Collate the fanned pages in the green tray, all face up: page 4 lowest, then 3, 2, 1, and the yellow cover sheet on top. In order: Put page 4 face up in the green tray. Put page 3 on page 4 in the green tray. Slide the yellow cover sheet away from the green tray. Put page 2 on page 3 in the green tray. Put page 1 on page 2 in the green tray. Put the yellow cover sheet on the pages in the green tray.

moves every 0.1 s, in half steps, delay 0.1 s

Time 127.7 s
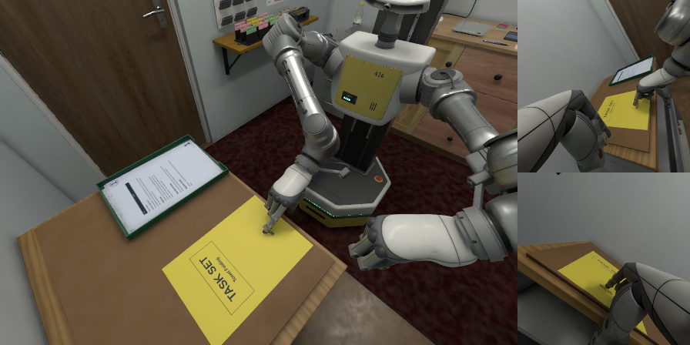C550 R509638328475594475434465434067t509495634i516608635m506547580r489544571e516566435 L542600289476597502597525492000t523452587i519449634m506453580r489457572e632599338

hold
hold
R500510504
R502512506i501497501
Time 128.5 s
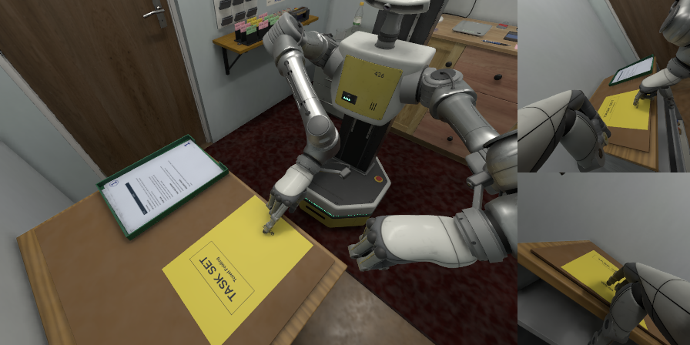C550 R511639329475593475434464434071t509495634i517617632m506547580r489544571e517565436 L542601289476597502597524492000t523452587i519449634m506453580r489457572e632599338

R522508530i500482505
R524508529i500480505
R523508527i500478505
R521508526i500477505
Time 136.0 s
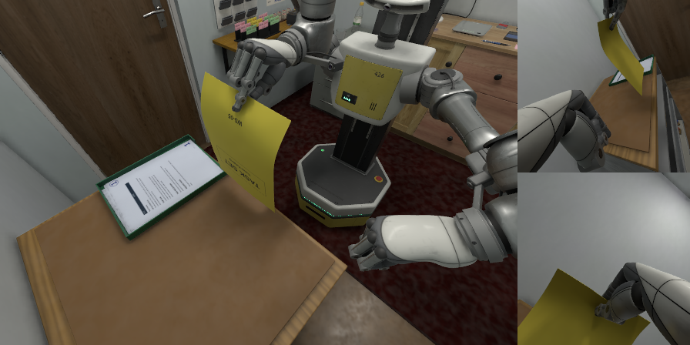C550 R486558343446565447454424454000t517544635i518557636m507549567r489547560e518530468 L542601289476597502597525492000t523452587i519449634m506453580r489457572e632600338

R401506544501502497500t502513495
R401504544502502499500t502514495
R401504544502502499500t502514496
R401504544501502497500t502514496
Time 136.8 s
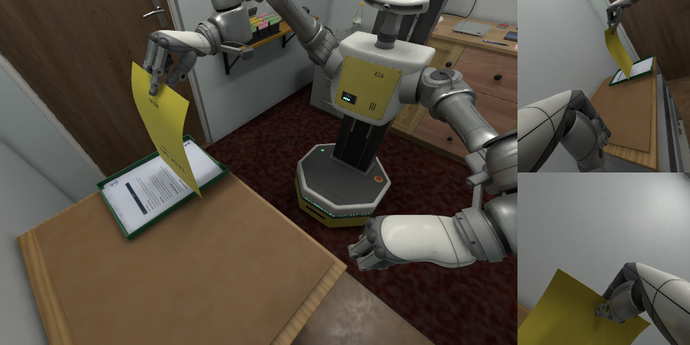C550 R440559362446567450451426454000t517544635i518557636m507549567r489547560e498539485 L541601289476597502597524492000t523452587i519449634m506453580r489457572e632600338

R443504526t502514496
R464502518500502500500t502514496
R483500511t502514496
R496500506t502513495
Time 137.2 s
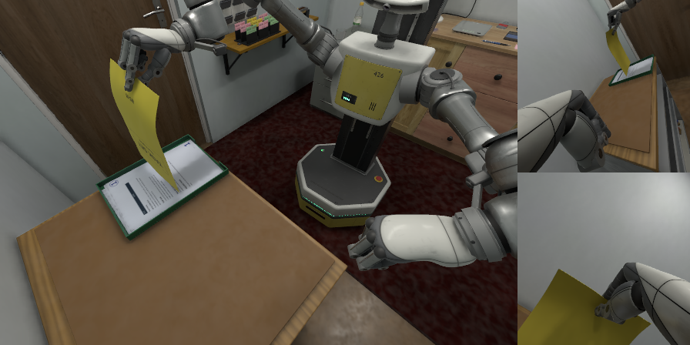C550 R429560366446569451449427454000t517544635i518557636m507549567r489547560e495541487 L541601289476597502597524492000t523452587i519449634m506453580r489457572e632600338

Rt502513495
Rt502513495
Rt502513495
Rt502514496
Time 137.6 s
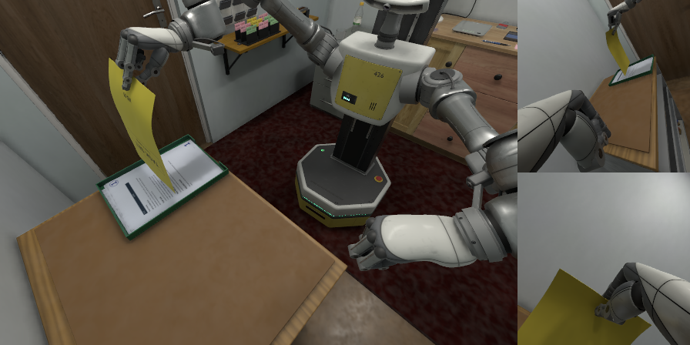C550 R429560367446568451449427454000t517543635i518557636m507549567r489547560e494541487 L541601289476597502597524492000t523452587i519449634m506453580r489457572e632600338

Rt502514496
R503502503t502514496
Rt502513495
Rt502513495
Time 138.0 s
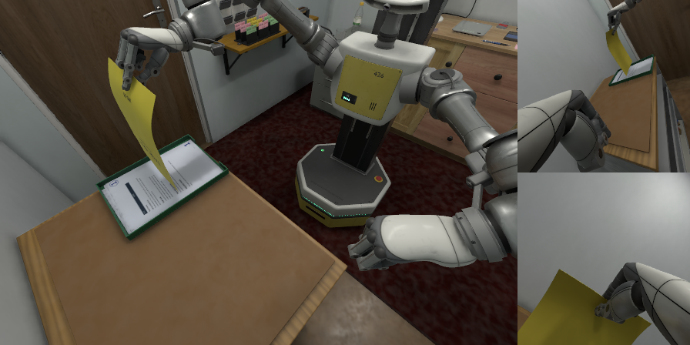C550 R429560367446568451449427454000t517544635i518557636m507549567r489547560e494541487 L541601289476597502597524492000t523452587i519449634m506453580r489457572e632600338

Rt502513495
Rt502514496
Rt502514496
Rt502514496
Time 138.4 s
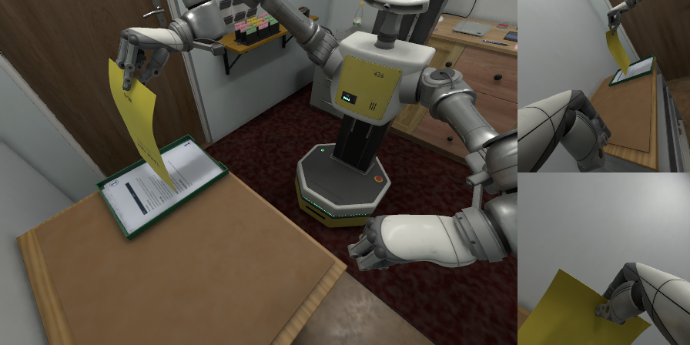C550 R429560367446568451449427454000t517543635i518557636m507549567r489547560e494541487 L541601289476597502597524492000t523452587i519449634m506453580r489457572e632600338

Rt502513495
Rt502513495
Rt502513495
Rt502513495
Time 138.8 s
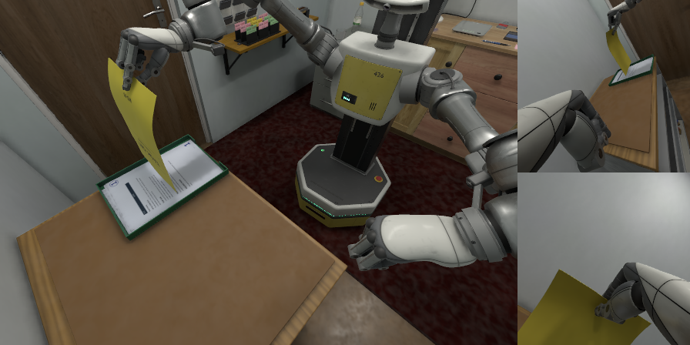C550 R429560367446568451449427454000t517544635i518557636m507549567r489547560e494541487 L541601289476597502597524492000t523452587i519449634m506453580r489457572e632600338

Rt502514496
Rt502514496
Rt502514496
Rt502513495
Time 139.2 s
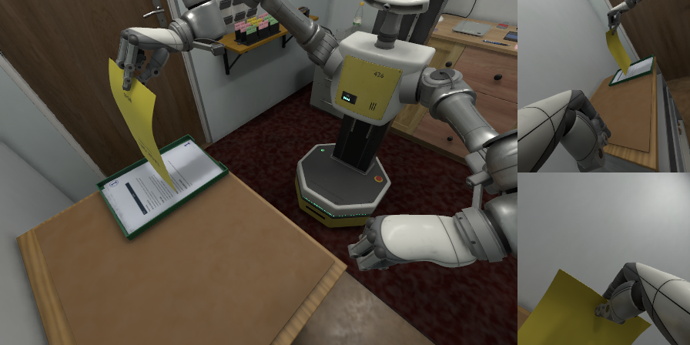C550 R429560367446568451449427454000t517544635i518557636m507549567r489547560e494541487 L541601289476597502597524492000t523452587i519449634m506453580r489457572e632600338

Rt502513495
Rt502513495
Rt502514495
Rt502514496
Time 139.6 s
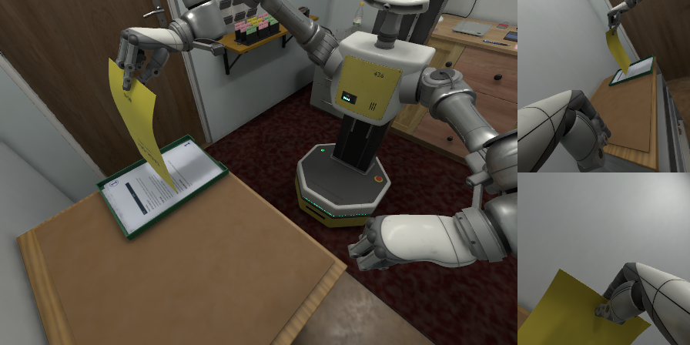C550 R429560367446568451449427454000t517543635i518557636m507549567r489547560e494541487 L541601289476597502597524492000t523452587i519449634m506453580r489457572e632600338

Rt502514496
Rt502514495
Rt502513495
Rt502513495
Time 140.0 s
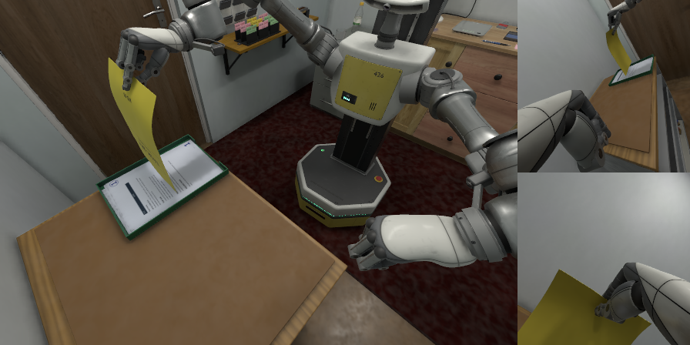C550 R429560367446568451449427454000t517544635i518557636m507549567r489547560e494541487 L541601289476597502597524492000t523452587i519449634m506453580r489457572e632600338

Rt502513495
Rt502514496
Rt502514496
Rt502514496
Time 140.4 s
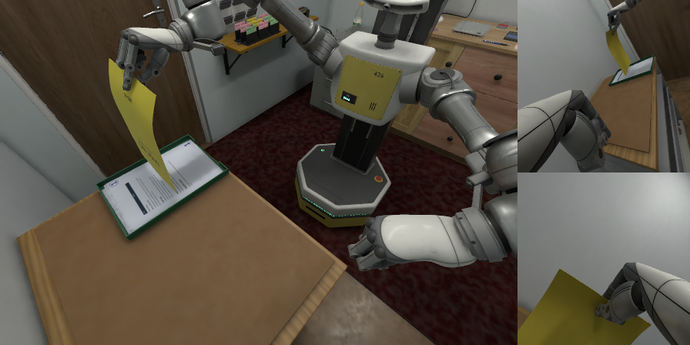C550 R429560367446568451449427454000t517543635i518557636m507549567r489547560e494541487 L541601289476597502597524492000t523452587i519449634m506453580r489457572e632600338

Rt502513495
Rt502513495
Rt502513495
Rt502514495
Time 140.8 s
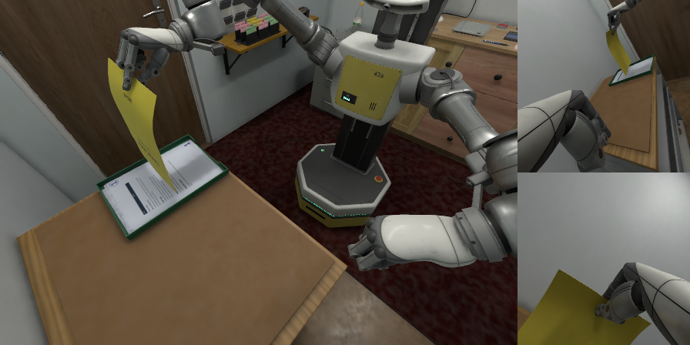C550 R429560367446568451449427454000t517543635i518557636m507549567r489547560e494541487 L541601289476597502597524492000t523452587i519449634m506453580r489457572e632600338

Rt502514496
Rt502514496
Rt502514496
Rt502513495
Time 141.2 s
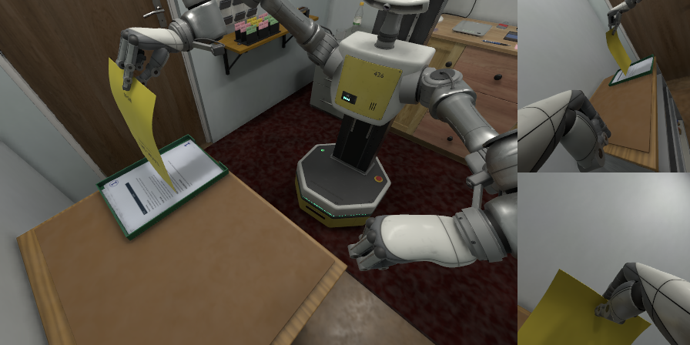C550 R429560367446568451449427454000t517544635i518557636m507549567r489547560e494541487 L541601289476597502597524492000t523452587i519449634m506453580r489457572e632600338

Rt502513495
Rt502513495
Rt502513495
Rt502514496
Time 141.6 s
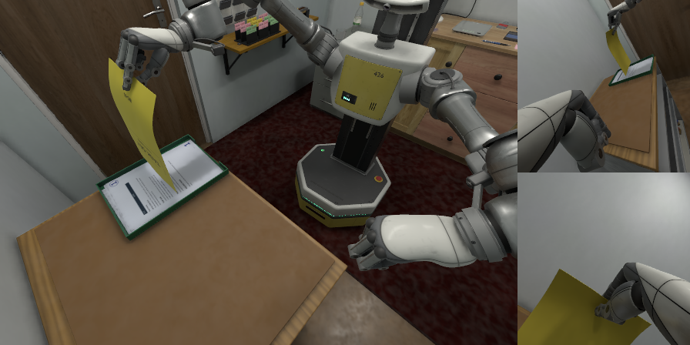C550 R429560367446568451449427454000t517543635i518557636m507549567r489547560e494541487 L541601289476597502597524492000t523452587i519449634m506453580r489457572e632600338

Rt502514496
Rt502514496
Rt502513495
Rt502513495
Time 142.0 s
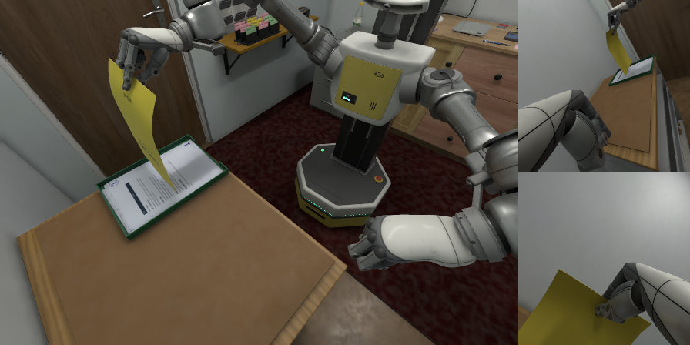C550 R429560367446568451449427454000t517544635i518557636m507549567r489547560e494541487 L541601289476597502597524492000t523452587i519449634m506453580r489457572e632600338

Rt502513495
Rt502514495
Rt502514496
Rt502514496
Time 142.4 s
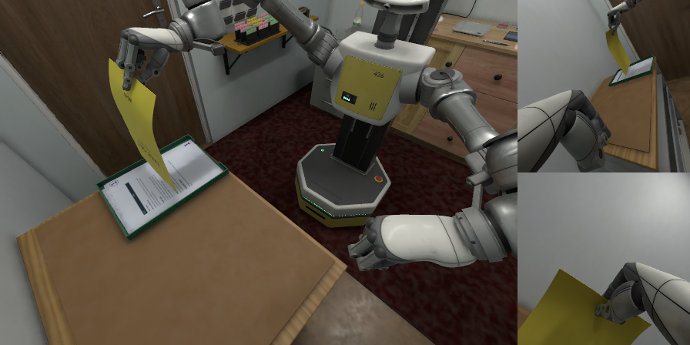C550 R429560367446568451449427454000t517543635i518557636m507549567r489547560e494541487 L541601289476597502597524492000t523452587i519449634m506453580r489457572e632600338

Rt502514495
Rt502513495
Rt502513495
Rt502513495
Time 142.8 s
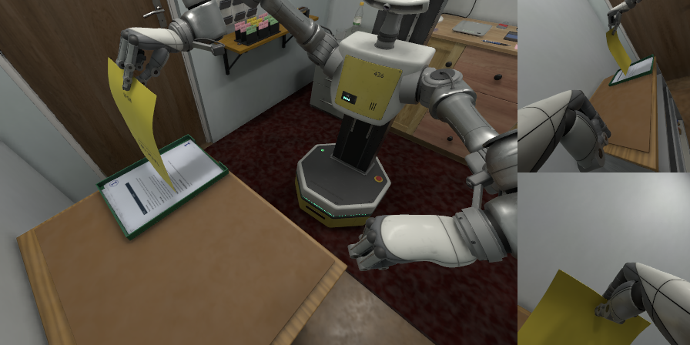C550 R429560367446568451449427454000t517543635i518557636m507549567r489547560e494541487 L541601289476597502597524492000t523452587i519449634m506453580r489457572e632600338

Rt502514496
Rt502514496
Rt502514496
Rt502513495
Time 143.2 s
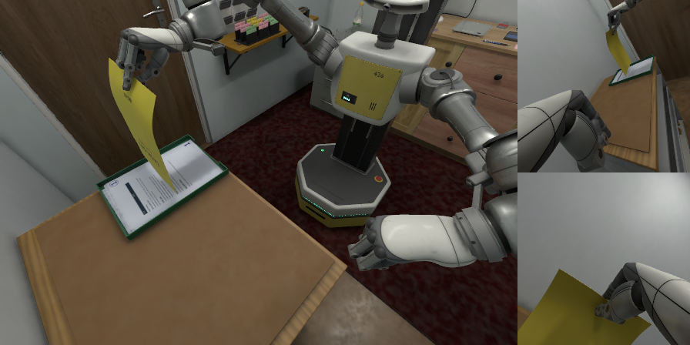C550 R429560367446568451449427454000t517544635i518557636m507549567r489547560e494541487 L541601289476597502597524492000t523452587i519449634m506453580r489457572e632600338

Rt502513495
Rt502513495
Rt502514495
Rt502514496
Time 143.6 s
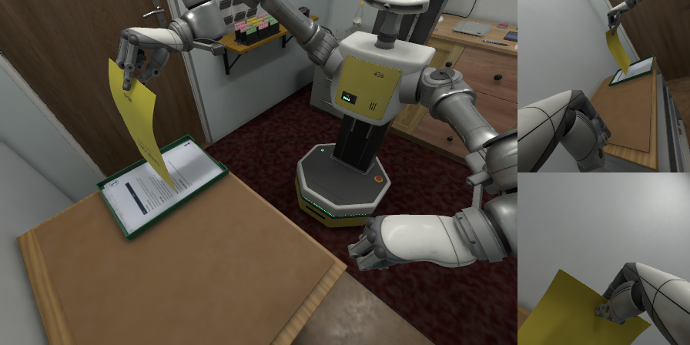C550 R429560367446568451449427454000t517543635i518557636m507549567r489547560e494541487 L541601289476597502597524492000t523452587i519449634m506453580r489457572e632600338

Rt502514496
R506508504498500501500t502514496
R514518508497500503500t502513495
R527530515497500503500t502513495
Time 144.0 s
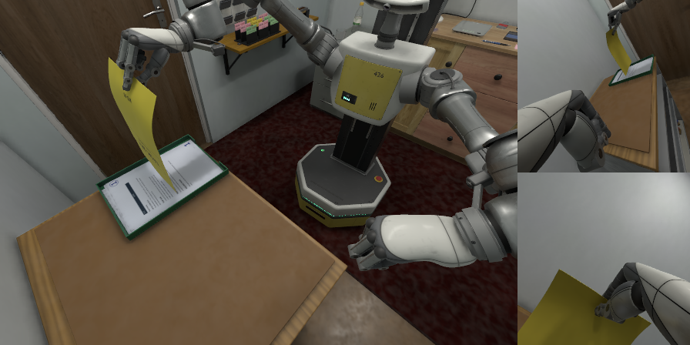C550 R429560367446568451450427454000t517544635i518557636m507549567r489547560e494541487 L541601289476597502597524492000t523452587i519449634m506453580r489457572e632600338

R543540529497500503500t502513495
R557544543497500503500t502513495
R564542557497500503500t502514496
R567542564t502514496e497492553
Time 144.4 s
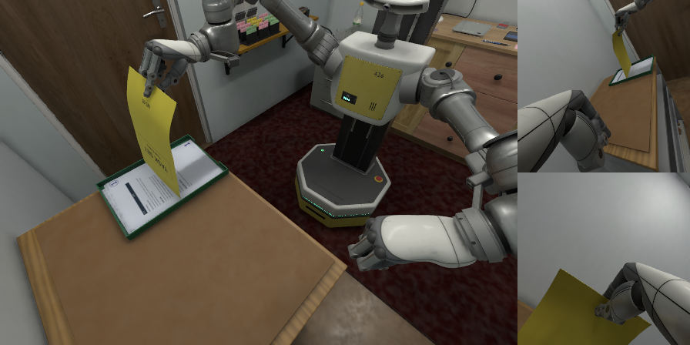C550 R438568372444565449452424456000t517543635i518557636m507549567r489547560e493540495 L541601289476597502597524492000t523452587i519449634m506453580r489457572e632600338

R567546569t502514495e500492549
R564552568t502513495
R561558564t502513495
R556566558t502514495
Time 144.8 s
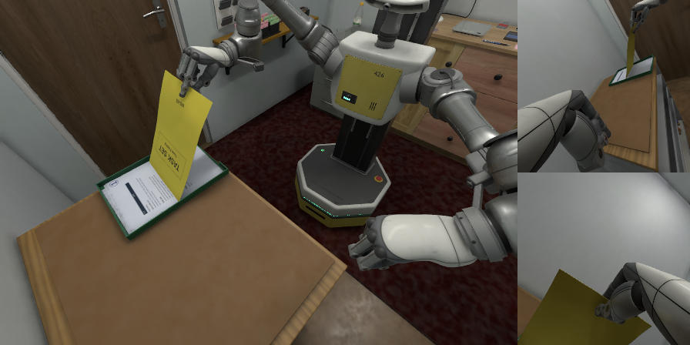C550 R452577386443563448453423457000t517543635i518557636m507549567r489547560e492539508 L542601289476597502597524492000t523452587i519449634m506453580r489457572e632599338

R550574554504502499500t502514496
R541582544505502496500t502514496
R527588531506500493500t502514495e488516490
R507588512508500493500t502513495e488516475
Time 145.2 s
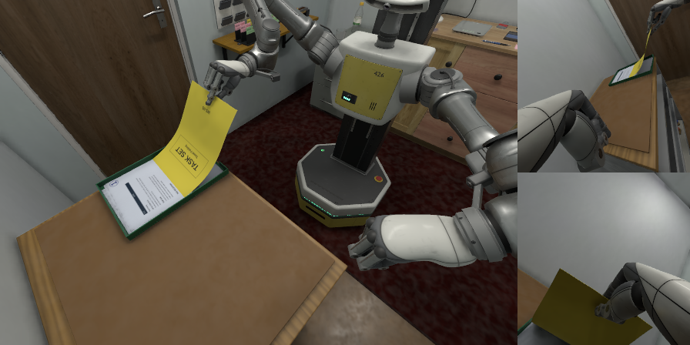C550 R463592397444564448452424457000t517544635i518557636m507549567r489547560e489543513 L541601289476597502597524492000t523452587i519449634m506453580r489457572e632599338

R485582493511500489500t502513495
R467572474512502487500t502514495
R455560460512500487500t502514496
R448546453512500487500t502514496
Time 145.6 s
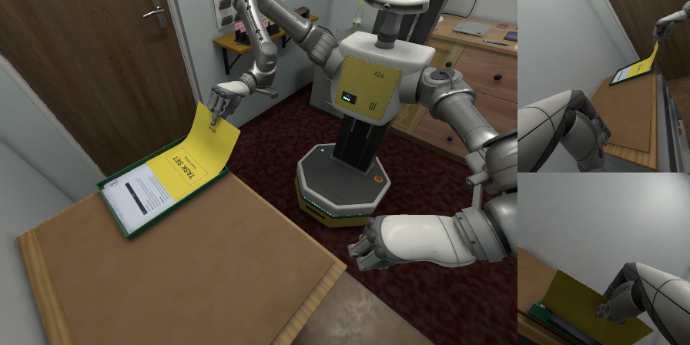C550 R461610396448572453447431452000t517543635i518557636m507549567r489547560e486547506 L541601289476597502597524492000t523452587i519449634m506453580r489457572e632600338

R446534454510500488500t502513496e498510449
R451526457510500488500t502513495
R455522460509500490500t502513495
R464518467506500493500t502513495
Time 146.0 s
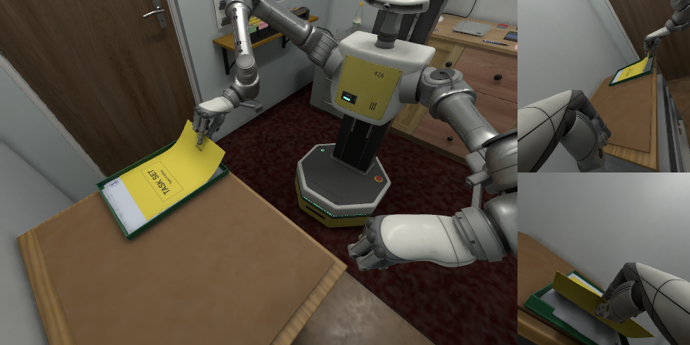C550 R450619386456580460440441446000t517544635i518557636m507549567r489547560e485550496 L541601289476597502597524492000t523452587i519449634m506453580r489457572e632599338

R474512478504500494500t502513496
R486504490t502513496
Rt502513496
R501500502t502513495
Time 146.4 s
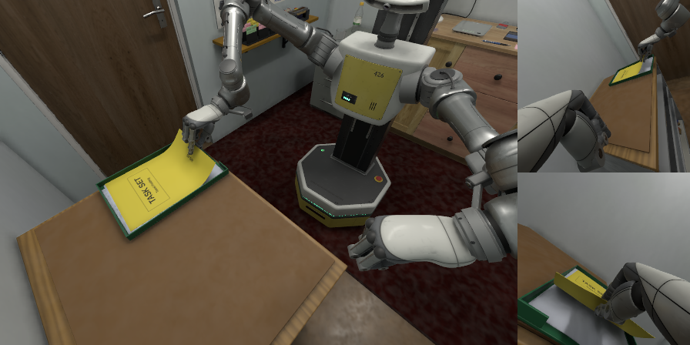C550 R444622380459584464438446444000t517544635i518557636m507549567r489547560e485552490 L541601289476597502597524492000t523452587i519449634m506453580r489457572e632599338

Rt502513495
Rt502513495
Rt502513496
R501500502502500499500t501513496i502486495
R499498503509500490500t499499500i500501500m500499503r500499502
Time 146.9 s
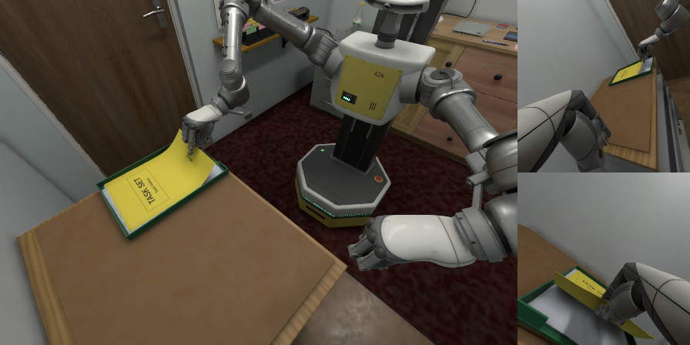C550 R444622380459584464438445444000t517543635i518557636m507549567r489547560e485552490 L541601289476597502597524492000t523452587i519449634m506453580r489457572e632599338

R498496501515500484500t495472502i499529503m500498508r500497507e510490492
R504494505516500481500t493455500i499544501m500499508r500499507e502498499
R512494510514498482500t493458498i498538500r500497508
R523492521510498488500i500524496m500500502r500499505
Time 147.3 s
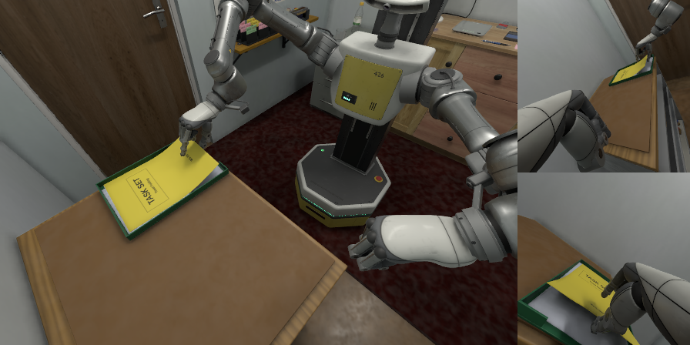C550 R444621381470591473432459439042t512511637i516591639m507547575r489545567e486550490 L541601289476597502597524492000t523452587i519449634m506453580r489457572e632600338

R530490529508500493500m500500505
R526486524m500500504
R519482516501500497500
R518472519t500499500
